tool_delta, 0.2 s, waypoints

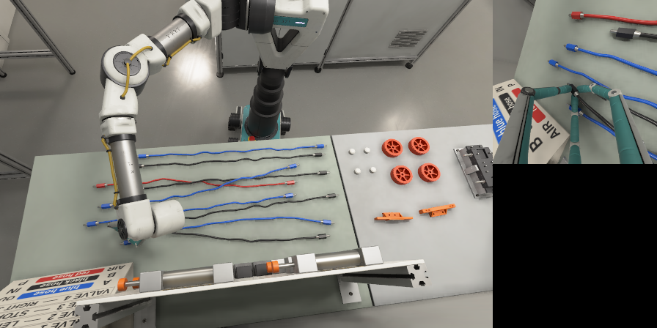R -334 883 123, -61 79 1, 79 61 -2, 10, tips 0 -14 197, 9 5 199, -8 4 199. Base. Camera 904, 6 93 37, 100 -6 0

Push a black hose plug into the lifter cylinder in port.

R500480474500500500505t500515494i473485486m527486486 B500500500
